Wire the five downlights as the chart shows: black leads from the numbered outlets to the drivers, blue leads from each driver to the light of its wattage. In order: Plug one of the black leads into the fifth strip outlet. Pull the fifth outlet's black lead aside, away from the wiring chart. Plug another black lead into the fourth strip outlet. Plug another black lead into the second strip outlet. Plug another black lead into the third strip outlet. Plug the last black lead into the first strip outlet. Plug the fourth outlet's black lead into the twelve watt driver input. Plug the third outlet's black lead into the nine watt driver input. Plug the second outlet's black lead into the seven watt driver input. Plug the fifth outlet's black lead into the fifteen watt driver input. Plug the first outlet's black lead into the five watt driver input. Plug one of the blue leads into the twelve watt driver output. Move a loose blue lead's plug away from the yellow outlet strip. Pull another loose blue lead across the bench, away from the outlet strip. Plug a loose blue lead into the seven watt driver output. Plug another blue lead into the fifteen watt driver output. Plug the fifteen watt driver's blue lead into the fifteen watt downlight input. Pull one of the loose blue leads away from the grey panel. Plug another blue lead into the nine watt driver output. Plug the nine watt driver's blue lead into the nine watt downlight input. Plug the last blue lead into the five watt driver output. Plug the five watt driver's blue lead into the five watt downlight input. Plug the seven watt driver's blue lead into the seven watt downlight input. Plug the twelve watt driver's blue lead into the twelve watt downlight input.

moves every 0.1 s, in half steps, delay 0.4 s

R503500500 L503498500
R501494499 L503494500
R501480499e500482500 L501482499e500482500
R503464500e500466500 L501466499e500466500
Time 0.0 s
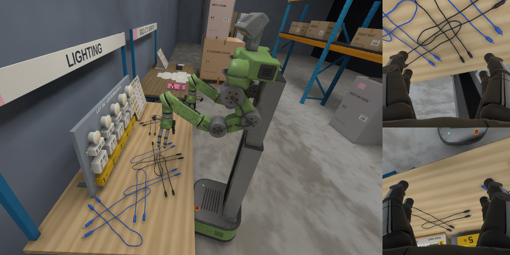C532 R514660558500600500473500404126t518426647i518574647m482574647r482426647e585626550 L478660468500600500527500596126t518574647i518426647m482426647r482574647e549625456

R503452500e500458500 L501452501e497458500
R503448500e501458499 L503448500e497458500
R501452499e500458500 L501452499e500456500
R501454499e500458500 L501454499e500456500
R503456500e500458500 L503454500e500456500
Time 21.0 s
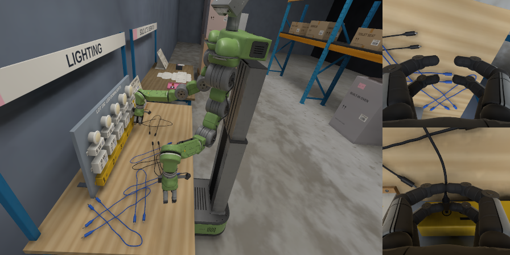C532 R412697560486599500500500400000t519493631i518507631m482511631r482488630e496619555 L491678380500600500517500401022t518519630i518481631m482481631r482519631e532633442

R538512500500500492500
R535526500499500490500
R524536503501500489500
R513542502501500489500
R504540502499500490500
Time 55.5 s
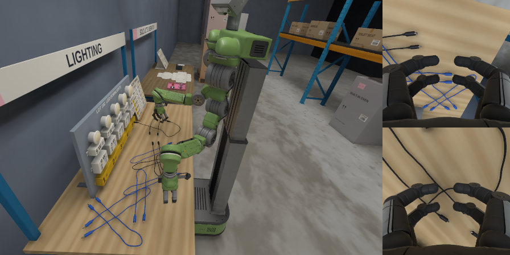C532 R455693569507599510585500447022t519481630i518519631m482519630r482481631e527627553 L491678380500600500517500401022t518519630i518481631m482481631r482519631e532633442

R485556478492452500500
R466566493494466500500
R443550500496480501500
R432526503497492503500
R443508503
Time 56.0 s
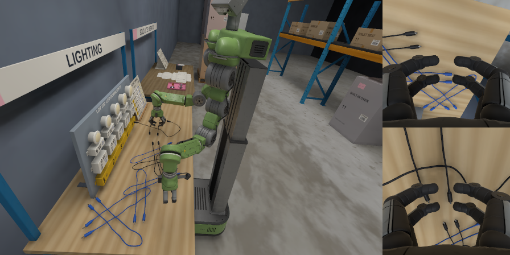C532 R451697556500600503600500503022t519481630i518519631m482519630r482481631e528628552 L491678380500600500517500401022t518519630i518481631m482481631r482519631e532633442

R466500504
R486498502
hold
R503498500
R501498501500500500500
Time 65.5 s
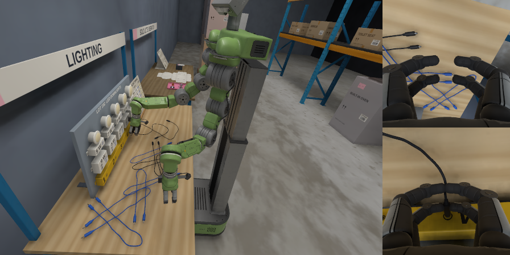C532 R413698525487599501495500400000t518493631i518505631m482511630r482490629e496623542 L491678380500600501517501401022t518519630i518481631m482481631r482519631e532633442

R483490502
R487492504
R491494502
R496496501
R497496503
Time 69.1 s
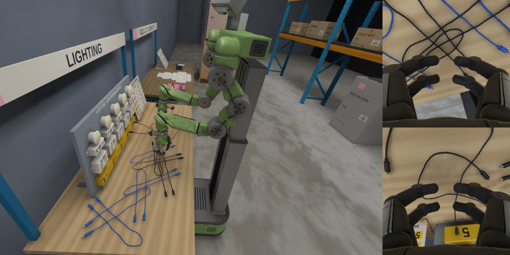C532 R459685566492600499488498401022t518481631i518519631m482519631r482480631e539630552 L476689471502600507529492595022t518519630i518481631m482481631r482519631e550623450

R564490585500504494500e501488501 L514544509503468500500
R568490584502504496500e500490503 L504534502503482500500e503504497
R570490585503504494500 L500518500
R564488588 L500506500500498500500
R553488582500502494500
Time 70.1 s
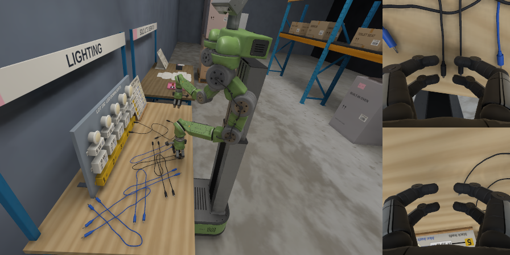C532 R489678615498600499483499402022t518481631i518519631m482519631r482480631e537624556 L496703480497599511469489594022t518519630i518481631m482481631r482519631e565623439

hold
hold
hold
L500510500
L501520499500498500500
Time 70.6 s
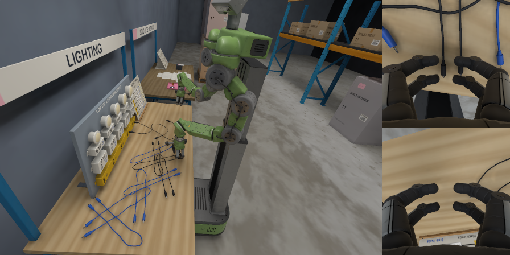C532 R493678624500600500481499402022t518481631i518519631m482519631r482480631e535623560 L496703480497599511469489595022t518519630i518481631m482481631r482519631e566623439

L501528499
L499530499501498501500
L499528499
L501522499
L501516499
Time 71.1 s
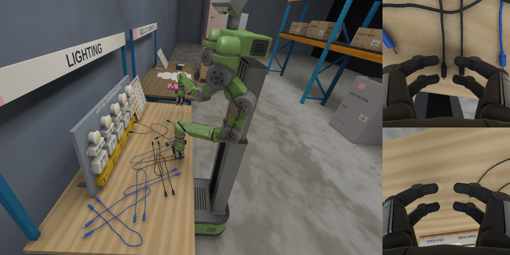C532 R493678624500600500481500402022t518481631i518519631m482519631r482480631e535623560 L497705480497599510469489594022t518519630i518481631m482481631r482519631e565623440

L501514499
hold
hold
Lt500497500i500503500m500503500r500498500
Lt500495500i500505500m500505500r500496500
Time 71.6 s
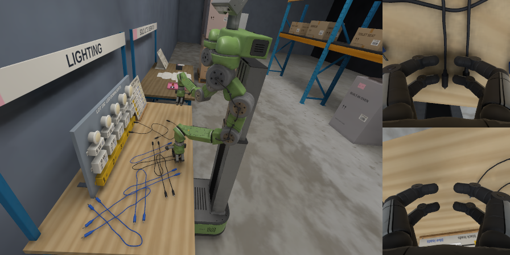C532 R493678624500600500481500402022t518481631i518519631m482519631r482480631e535623560 L496712480496599511468488594022t518519630i518481631m482481631r482519631e564625440

hold
Lt500496500i500505500m500505500r500496500
Li500505500m500505500r500496500
Lt500497500i500505500m500505500r500496501
Lt500497500i500505500m500505500r500496501
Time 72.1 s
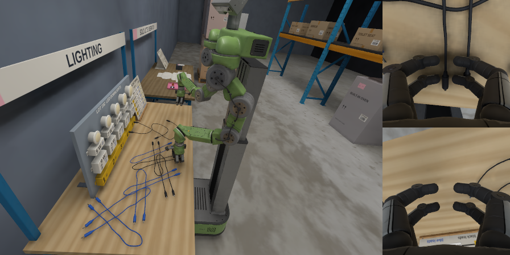C532 R493678624500600500481500402022t518481631i518519631m482519631r482480631e535623560 L496712480496599511468488594016t518516630i518484630m482484630r482517630e564625440

Lt500497500i500505500m500499500r500501500
Lt500496500i500505500m500499500r500501500
Lt500496500i500504500
Lt500496500i500504500
Lt500496500i500505500
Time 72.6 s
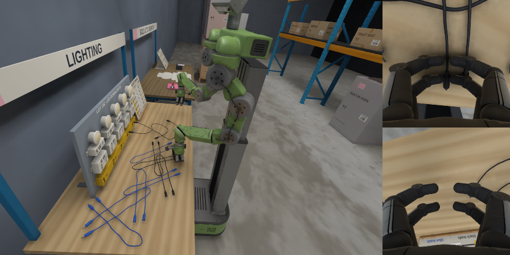C532 R493678624500600500481500402022t518481631i518519631m482519631r482480631e535623560 L496712480496599512468488594004t518511630i518491630m482489631r482514631e564625440

Lt500495499i500506499
Lt500497498i500505497m500504498r500497499
Lt500491493i500514490m500514493r500487494
Lt500486488i500522482m500521486r500480487
Lt500484488i500523481m500521486r500479487
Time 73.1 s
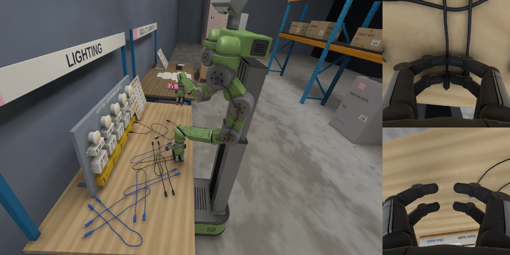C532 R493678624500600500481500402022t518481631i518519631m482519631r482480631e535623560 L496712480496599512468488594000t518508632i518494632m482488631r482515630e564625440

L501498499t500484488i500523481m500521485r500479486
L501488499i500523481r500478486
L500478500m500522485
L500472500i500524481
L500472500
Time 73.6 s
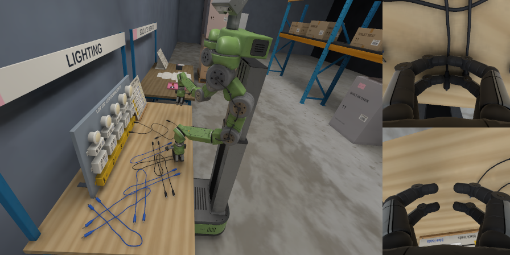C532 R493678624500600500481500402022t518481631i518519631m482519631r482480631e535623560 L496712480496599512468488594000t518507631i518495631m482490630r482513629e564625440

L501476499
L501486499m500522484
hold
hold
hold
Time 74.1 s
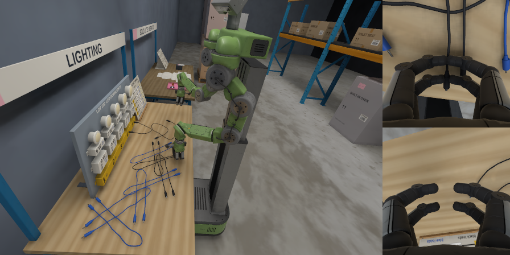C532 R493678624500600500481500402022t518481631i518519631m482519631r482480631e535623560 L496707480496599511468488594000t518507631i518495631m482490630r482513630e565624440

L488480505500508500500
L478458512500518500500
L478432512499534499500
L483414508497548497500
L486424497499558496500
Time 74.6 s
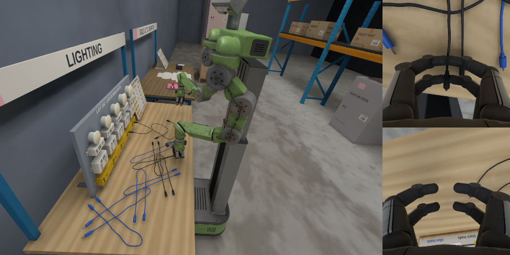C532 R493678624500600500481500402022t518481631i518519631m482519631r482480631e535623560 L496705480496599511469489594000t518507631i518495631m482490630r482513630e566623439

L486446488499564496500
L478470485497566497500
L468484486496568498500
L459496488496566498500e451518523
L455502489496566498500e448520523
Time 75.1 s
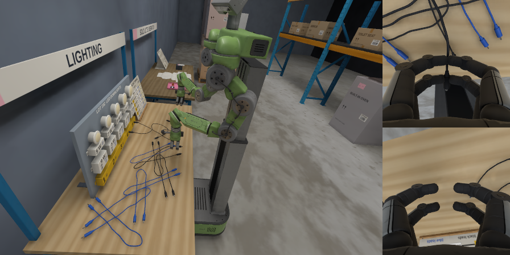C532 R493678624500600500481500402022t518481631i518519631m482519631r482480631e535623560 L491686481502599510509490599000t518507631i518495631m482490630r482513630e561621443

Re500494500 L455506487496566498500e451518520
L457508485496566498500e454514518
Re500496500 L458508484497566500500e460514515
L458508484496566501500
L458508484497564503500
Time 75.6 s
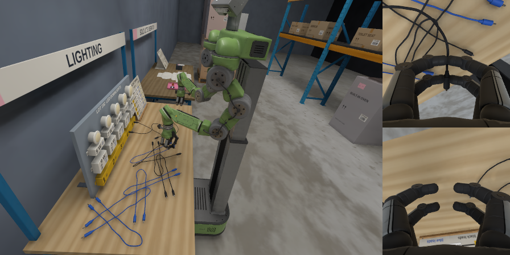C532 R493678624500600500481500402022t518481631i518519631m482519631r482480631e535624560 L481684478508600504567492574000t518507631i518495631m482490630r482513630e550625449

L460508483497566503500
L460508480497566503500
L459508478497566503500
L460508477498566504500
L460506477498566504500
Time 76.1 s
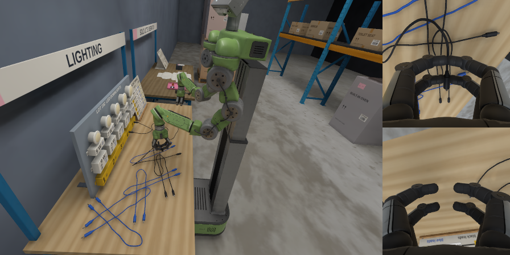C532 R493678624500600500481500402022t518481631i518519631m482519631r482480631e535623559 L468687473507600494599494515000t518507631i518495631m482490630r482513630e537629453

L460506474497566506500
L460508474498566504500
L457508474500566506500
L453508472500566506500
L446510471500568506500
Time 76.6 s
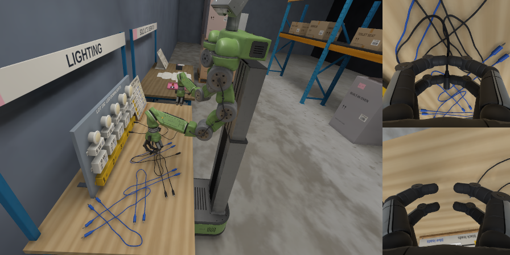C532 R493678624500600500481500402022t518481631i518519631m482519631r482480631e535623559 L457689467500600490591496460000t518507631i518495631m482490630r482513630e532631455

L438514473501568504500
L426518475501566504500
L416520479501562504500
L416520485501550504500
L423518489501538504500
